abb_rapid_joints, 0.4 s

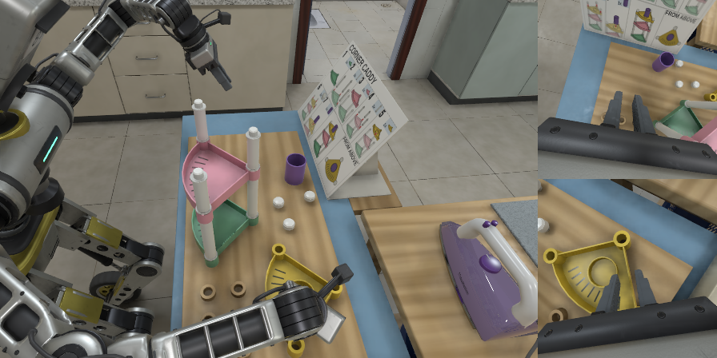R joints 83 41 -76 56 -82 70 -37, 636 -275 71, 32 38 -87, 76 -65 0, 26. L joints 129 59 -100 113 -88 88 58, 459 253 257, 50 4 -87, 8 -100 0, 18. Torso joints 303. Camera 495 -547 726, 8 69 -72, 100 -7 4
T_ROB_R: MoveAbsJ [82.8,41.2,-76.0,56.3,-81.9,70.5,-37.5], vmax, fine, tool0;
T_ROB_R: g_MoveTo 25.6;
T_ROB_L: MoveAbsJ [128.7,58.5,-99.9,113.2,-87.9,87.8,58.2], vmax, fine, tool0;
T_ROB_L: g_MoveTo 18.2;
Set_torso [303.0];

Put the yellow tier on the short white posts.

T_ROB_R: MoveAbsJ [79.4,39.0,-76.3,53.4,-82.3,66.8,-39.6], vmax, fine, tool0;
